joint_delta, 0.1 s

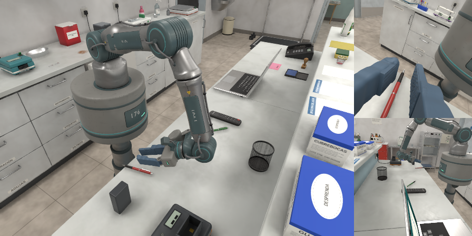R joints 12 68 92 -28 88 -13, 355 -191 989, -90 -29 -33, -32 94 5, 23. Torso joints 371. Camera 802 -647 1613, -43 68 -59, 84 54 0

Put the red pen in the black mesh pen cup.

R514554452500524474500
